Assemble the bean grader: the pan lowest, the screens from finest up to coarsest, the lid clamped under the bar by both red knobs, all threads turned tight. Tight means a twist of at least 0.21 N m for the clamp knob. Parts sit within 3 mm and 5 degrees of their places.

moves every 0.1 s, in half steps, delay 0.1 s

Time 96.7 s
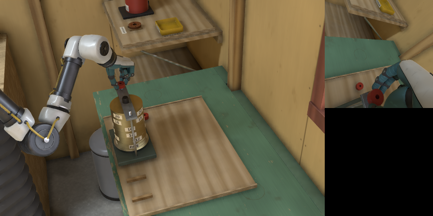C537 R448700554500600500560500580022t515527624i524565625m506565626r490540561l479540555e393696482

R497498500497592500500r500501497l500500498
R497496500497596500500
R497498500497602500500r500501498l500501498
R497498500497608500500t501516496i498492498m499490496r500501498
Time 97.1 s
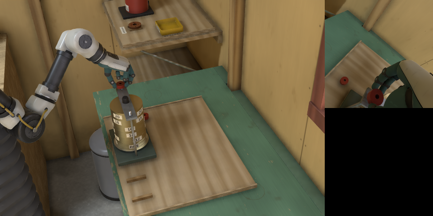C537 R448700554500600501598500522022t515527624i524564625m506564626r490541558l479539553e376699505

R496496501497598500500t500508498i499496499m500495498r500500499l500501500
R497496500499574499500t500501500i501500500m501500500r500500501l500499501
R497496500499546499500t500498500i500502500m500502500l500499501
R497496500500520500500t500497500i500503500m500503500
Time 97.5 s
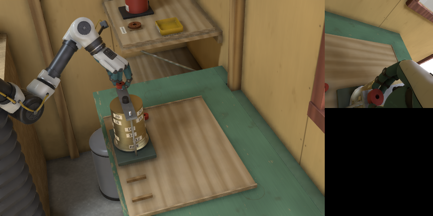C537 R448700554500600500589500454024t515526624i524565625m507565626r490541557l478540552e374694521

hold
hold
Rt500501500m500502500r500500502l501500502
R497496500500488500500l501499503
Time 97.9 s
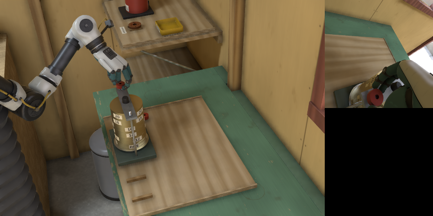C537 R448700554500600500584500446029t515524624i524568625m507568626r490541558l478539553e375693522

R496496501500466500500i499501500l501500505
R497498500500438500500r500500502
R497498497500410500500
R496496498500398500500r500500502l500500502
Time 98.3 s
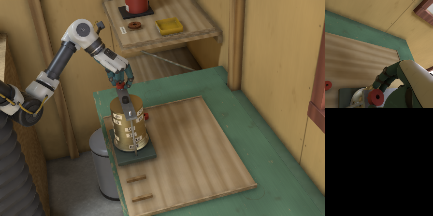C537 R448700554499600499598500478029t515525624i524569625m507569626r490541561l479539557e374695518

R497496500501398499500r500500502
R497496500501400499500
R497496500500406500500r500500502l500500501
R497496503501410501500
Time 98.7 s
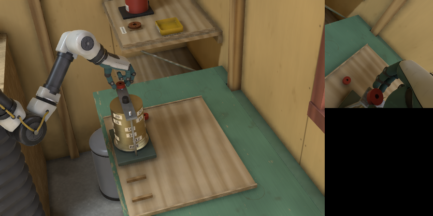C537 R448700553501600499586500551029t515525624i523569625m507569626r490541563l479539559e380699499

R497496503501410501500r500500502
R496498501501410501500r500499501
R496496501500406503500
R497496500500402503500r500499501
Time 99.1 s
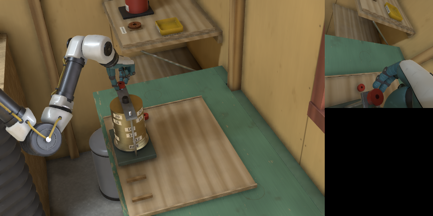C537 R448700554501600499533501594029t515525624i523569625m507570626r490541565l479539560e398692476

R499496501501398501500
R501496501501394501500
R501496501500400503500t500505500i500496500m500494499
R499496501500420503500
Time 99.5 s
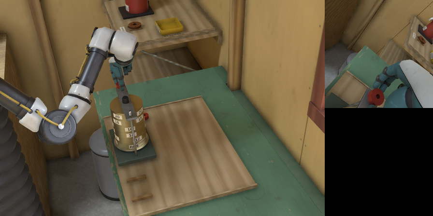C537 R448700553501600499458501591029t515525624i523569625m507569626r491540566l479539560e412682476

R497496503501454501500t500505500i500496500m500494500
R497496500500504500500t500504499i500499500m500499500
R496496498500548500500t500512497i500496499m500497499r500500498l500500498
R497498497500584500500t501520494i499493498m499494497r500500497l501500497
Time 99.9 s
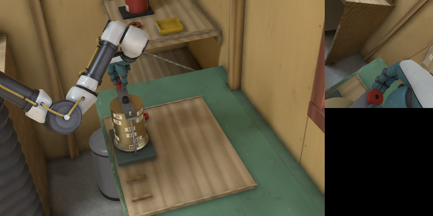C537 R448700554500600499442501581024t515526625i524566626m507565626r491540566l479539559e414680484

R497498500500602500500t502521493i499491497m499491496
R496496501500606497500t503521493i498490497m499489495r500500497l501501497
R497496503500604497500t503520494r500500497
R497496503501598499500m500489496l500500498
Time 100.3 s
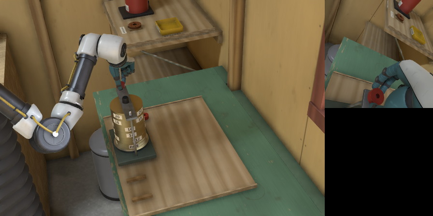C537 R448700553500600499513501599021t514529624i524566625m506566625r491540562l479540556e407685471

R497496503500594500500r499500497l500500498
R497496503499592499500
R499496501499588499500r500501497l500501498
R499496501499588499500
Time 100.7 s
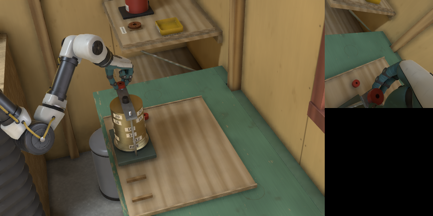C537 R448700553500600501574500567022t515529624i524566625m506565625r490540559l479540553e390697485

R499496501497596500500
R499496501497600500500r499501499l500501499
R499496501497604500500
R499496501497604500500t501515496i499493498m500493497r500501499
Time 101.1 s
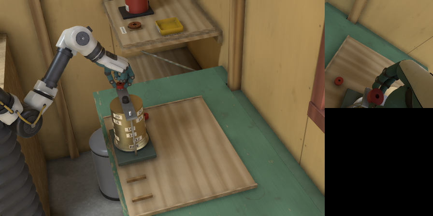C537 R448700554500600501600500500022t515528624i524565625m506565625r490541557l478541552e375699508

R499496501497584500500t500504499i500498499m500498499r501500500l500499500
R497496500497554500500t500499500i500502500m500502500
R497496500499506499500t501497500i500504500m500503500r500499501
R497496500500460500500m500503500
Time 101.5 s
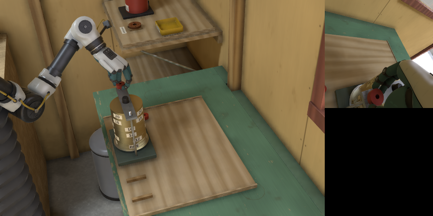C537 R448700554500600500587500451025t514526625i524567625m506566625r491541557l478541552e375693521

R496496498500422500500i500501500
R496496498500400500500
R497496500500396500500
R499496501500398500500r500500501l501500501
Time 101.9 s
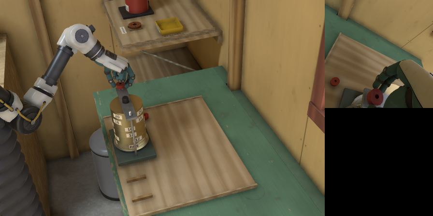C537 R448700553500600500600500509029t515525625i524568625m506569625r490541558l478540552e374698512

R497498503500404500500r500500502l501499503
R496498501501408501500
R496496501501410501500r500500502l500499503
R496496501501410501500r500500503
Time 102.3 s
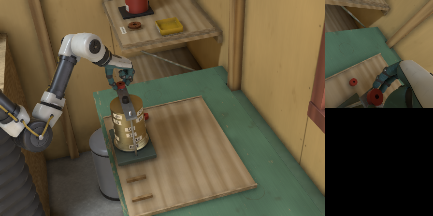C537 R448700553501600499569500573029t515524625i524568625m506569625r491541560l479539554e387698489

R496496501501408501500r500500503l500500502
R496498501500404503500r499501503
R499498501500398503500r500500502l500500502
R499496501501394501500r500500502
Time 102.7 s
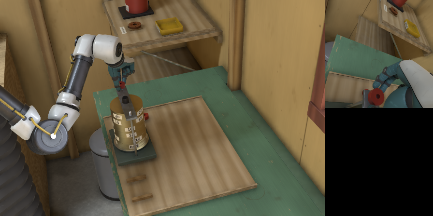C537 R448701553501600499504501600029t515524625i524568625m506569625r490541563l478539557e405687472

R499496501501394501500t500505500i500496500m500495500r500499503l500500503
R499494501501410501500t500506500
R497494503501438501500i500496500m500495500
R497496500501484501500t499504499i500499500m500498499
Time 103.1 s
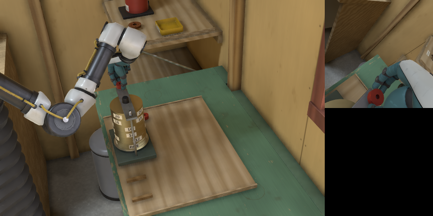C537 R448700554500600500438500578024t516526625i524566625m506566626r490540566l478539560e413680482

R497496500500532500500t499512497i499497499m500496498r500501498l501500498
R497496497499574499500t500520494i499493498m500493497r500500497
R497498500499598499500t502522493i499491497m500491496r500500497l501500497
R497496503500606500500i499490497m500489495r500500497l501500497
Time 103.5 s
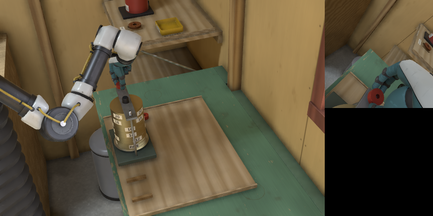C537 R448700553500600499466501594022t515529624i524566625m506566626r490540564l479539558e413681478

R497496503501606499500r500500497
R497496503501602499500m499489496r500500497l501500498
R497496503501596499500r500500497l500500498
R497496503499590499500
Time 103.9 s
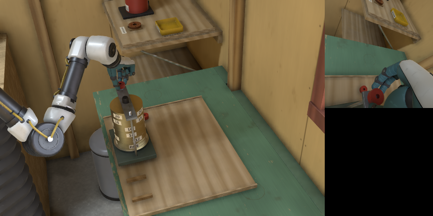C537 R448701553500600500541500591021t515529624i525565625m506566625r490540561l479539555e401690473

R499496501499590499500r500501497l500500498
R499496501497590500500
R499496501497592500500
R499496501497598500500t503520493r499501498l500501499
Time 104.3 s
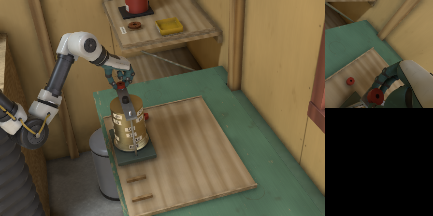C537 R448701554499600501590500544021t515529624i524565625m506565625r491541558l479539553e383699495

R499496501497602500500
R499496501497606500500t502519495i498491498m500491497
R497496500497594500500t501509498i499496499m500496499r501500500
R497496500497572500500t499500500i500501500m500501500r501499501l500499501
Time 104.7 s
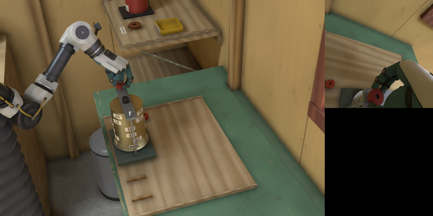C537 R448701554500600501595500469022t516528624i524565625m506565625r490541557l478540552e373696516

R497496500499542499500t500498500i500503500m500503500
Rt500498500i500503500m500503500
hold
hold
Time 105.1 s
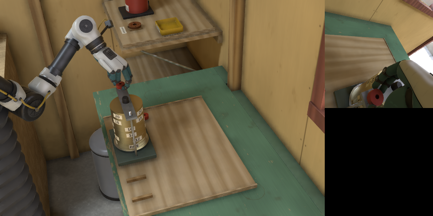C537 R448700554501600500584499446028t515525625i524568625m506568626r491540558l478539553e375693522

R499496501499476501500
R499498501499450501500
R497498500500422500500
R496496498503402500500
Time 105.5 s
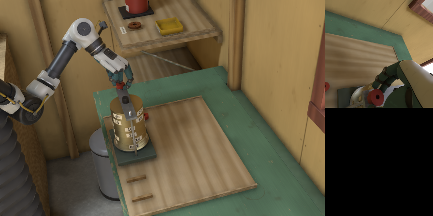C537 R448701554500600499595500469028t515525625i524568625m506568626r491540558l478539553e374694519

R496496498501398499500
R499496499500400500500
R497496500500404500500r500499502l501500502
R496496501500408500500
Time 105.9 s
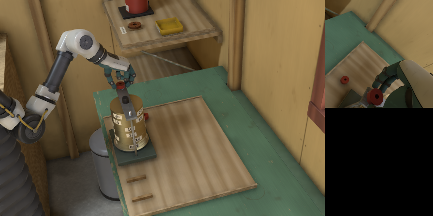C537 R448700553500600499590500544028t516525625i524568625m506568626r491540558l478539553e378699502

R497496503501410501500
R496496501501410501500r499501504l500500502
R496498501501408501500t499500500r499501504
R497498500500404503500l500500502
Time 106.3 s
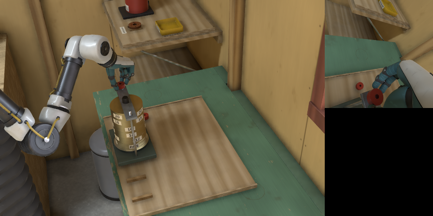C537 R448700553501600499542500591028t516525625i524568625m506568626r490540561l479539556e396694479

R499496501500398503500r500500502l500500502
R499496501500396503500r500500502
R500496503500394503500t500505500i499497500m500496500r500500503l500500503
R500496503503410503500t500506500i499495500m501494500r500500502
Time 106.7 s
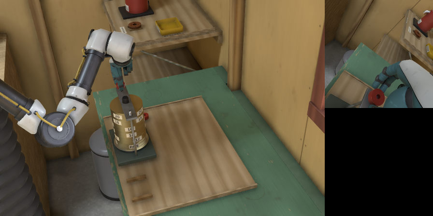C537 R448701553501600499466502594028t515525625i524568625m506569626r490540565l478539558e410683474

R499496501501434501500t500506500
R497496500500480500500t500501499i500495500m500499499
R497496500500530500500t500509498i500497499m500496498r500500499l501500499
R497496497500570500500t500518495i499495498m499493497r500500497l501500497
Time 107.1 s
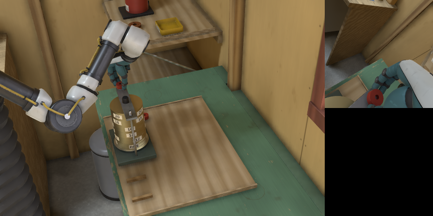C537 R448701554500600500437500578024t516525625i524564626m506565626r490540566l478539560e414680486

R497498497500596500500t502520495i499494498m500492497
R497498500500604497500t502517495r500500497l501500497
R497496503500606497500t503518494i498492497m500490496r500500497l501500498
R497496503501602499500t503520494i498490497m499488496r500500497l500500498
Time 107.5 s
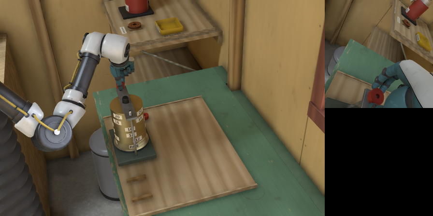C537 R448701553500600499503501600022t515529625i524565625m507566626r490540563l479539556e409684472

R497496503500596500500r500500497l500500498
R499496501499592499500r500500497l500500498
R499496501499590499500l500501498
R499496501499590499500t502521493r500501498l500501498
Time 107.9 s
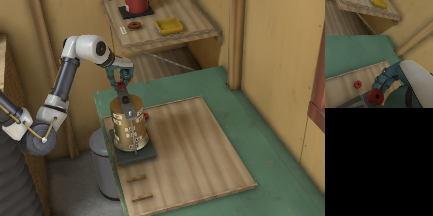C537 R448701554500600500568500573021t516528625i524565625m506565626r490540559l479539554e392696482

R499496501497594500500
R497496500497598500500
R497496500497602500500m500490496r499501499l500501499
R497496500497606500500t501520494
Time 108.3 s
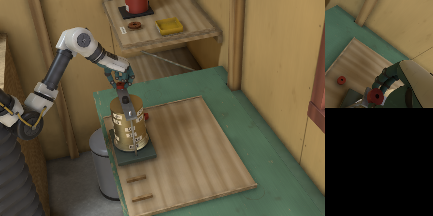C537 R448701554500600501599500511021t516528625i524565625m506564626r490541558l479540552e376699506

R497496500499596499500t500510498i499496499m500495498r500500499
R497496500499572499500t500499500i500501500m499500500r501499501l500499501
R497496500499530499500t500498500i500503500m500502500
R497496500500480500500t500497500i500504500m500504500
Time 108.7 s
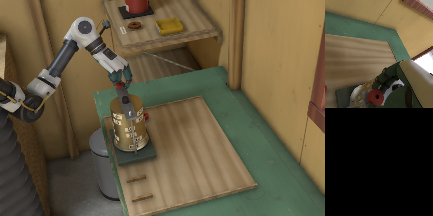C537 R448701554500600500587500450024t515526625i524566625m505565626r491540557l478541552e374694521

R497498500501438501500
R497496500500408500500i500501500
R496496498500396500500r500500502l501500502
R497496500500398500500r499500503
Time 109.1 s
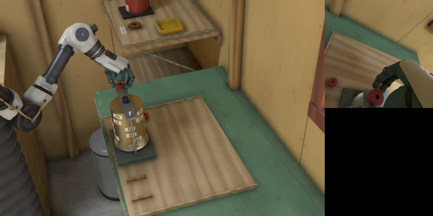C537 R448701553500600500600500509030t515524625i524569625m506569626r491540558l478540553e375698509

R499496501500400500500r499500504l500500503
R499496501501408499500r500500504l500500503
R496496501501410501500r500501503l500500503
R496496501501408501500r500501503
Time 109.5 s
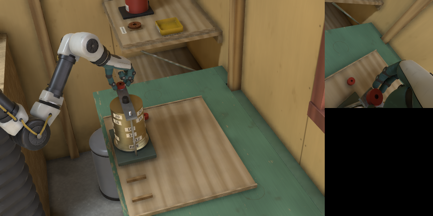C537 R448701553501600499575500566030t515524625i524569625m506569626r490540563l478540556e384699493

R496496501501408501500t500501499r500500502l500500502
R496498501501406501500
R496498501501402501500r500500501
R499496501500396503500r500500501l500499501
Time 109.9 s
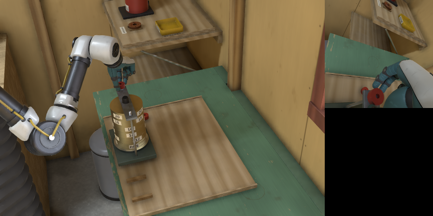C537 R448701553501600499513501599029t515525624i524569625m506569626r490540565l478540559e403688473

R500496503500394503500
R500494503503402503500t500504500i500495500m501494499l501499501
R497494503501424501500
R497496500500460500500t499500500i500495500m500494499
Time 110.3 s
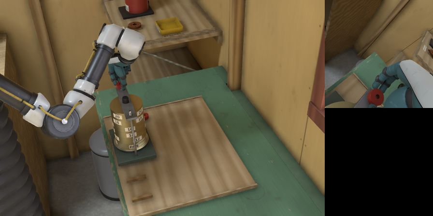C537 R448701554500600500442500582025t516526624i524566625m506566625r490540566l479539560e413681481

R497496500500510500500t499500500i499499500m500499500
R497496497500554500500t499509498i499497499m500497499r500500499l500500499
R497498497500586500500t501517496i499494498m500494498r500500497l500500497
R499498499500602500500t503521494i499491497m499491496
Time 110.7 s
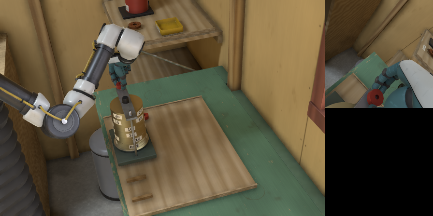C537 R448701554500600499457501590023t514527624i524565626m507565626r490540566l479539559e413681480

R497498500499606499500m499490496r500500497l501500497
R496498501500604497500t503518495i498490497r500500497l501501497
R497496503501598499500
R497496503501596499500r500500497l500500498
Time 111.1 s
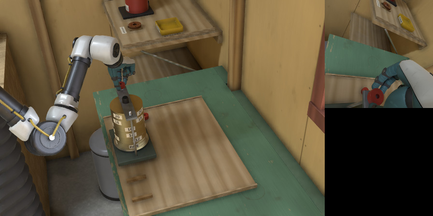C537 R448701553500600500532500595022t515528624i524565625m506565625r491540562l479540555e403688472

R499496501499594499500r500500497l500500498
R499496501499594499500
R499498501499594499500r499501497l500501498
R497498500497596500500
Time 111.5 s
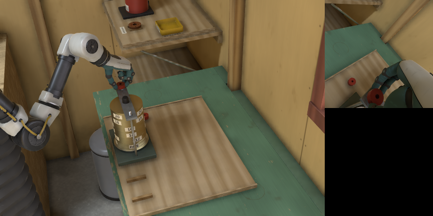C537 R448701554500600501586500551022t515528624i524565625m506565625r491540559l479540553e384699492

R497496500497602500500
R497498500497608500500t503518494r500501499l500501499
R497496500497600500500t501511497i499494498m500495498
R497496500499578499500t500502500i500499500m500499500r500500501l500500501
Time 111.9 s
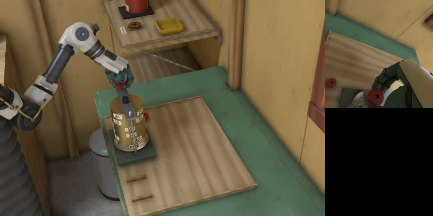C537 R448701554499600500597501476021t516528624i524565625m506565625r490541557l478541551e373697514

R497496500499552499500t500498500i500502500m500502500r500499501l500499501
R497496500499526499500t500497500i500504500m500503500
R497496500500506500500i500503500
hold
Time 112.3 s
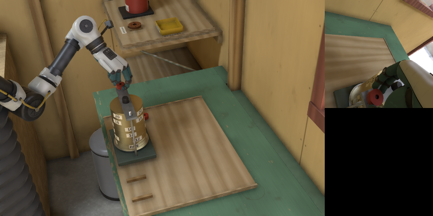C537 R448701554500600499584499445027t515525624i524568625m506567625r490540558l478540552e375693522

Rm500501500r500500502l501500501
R497498500500492500500m500501500l501499504
R497498500500470500500r500501505l500499503
R497498500500442500500r500500504
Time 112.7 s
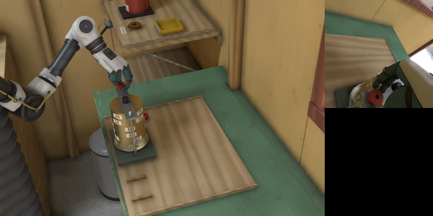C537 R448701554500600500587500450029t515524624i524569625m506568625r490540560l479540555e375693521

R497496500500416500500l500500502
R496496498500400500500r500500502
R496496498500398500500r500500502
R497496500501400499500r500500502l500500502
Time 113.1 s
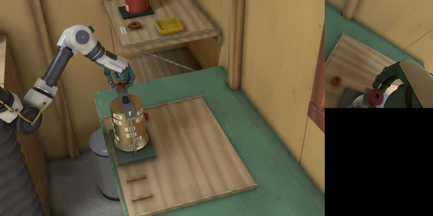C537 R448701553500600499599500513029t515524624i524569625m506569625r490541564l478539557e374698511

R499496501503404500500r500500502
R499496501501406501500
R496496501501408501500l501500501
R496498501501408501500
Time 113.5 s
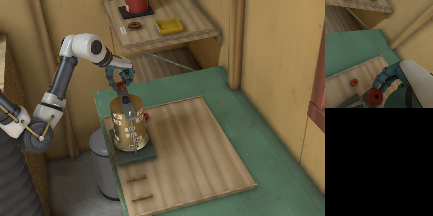C537 R448701553501600499565500576029t515524624i524569625m506569625r490541566l478539559e388698488

R496498501500408503500
R499496501500404503500
R499496501501396501500
R500496500501396501500
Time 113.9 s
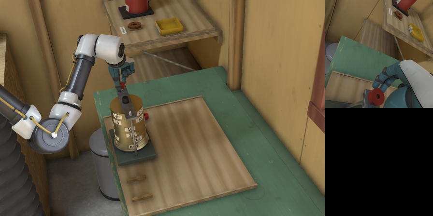C537 R448701553501600499498501600029t515524624i524569625m506569625r490541566l479539559e406686472

R501496501501398501500t500505500i500495500m501495500
R500496503501418501500
R497494503501450501500i500495500m500495500
R497496500500500500500t500502499i499499499m500499499
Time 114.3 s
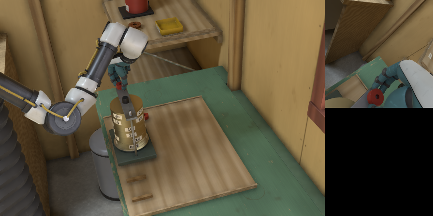C537 R448701554500600500436500577024t516526625i524565626m507566626r490541566l479539559e414680484

R497496497499546499500t500511497i499496498m500496498r500500498l500500499
R497496497499582499500t501518495i498493498m500493497r500500497l500500497
R497496500500602500500t502515496m499493497
R497496500500606500500t502515496i499492498m499492497r500500497l501500497
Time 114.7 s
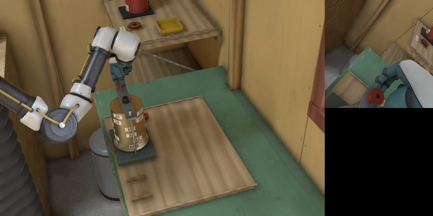C537 R448701553500600499472501596022t514528624i524565625m507566625r490541564l479539557e412681477

R496496501501604499500t503517495i499490497m499490496r500500497
R497496503501600499500t503518495m500490496l501501498
R499496501500594497500r500500497l500500498
R499496501499594499500l500500498
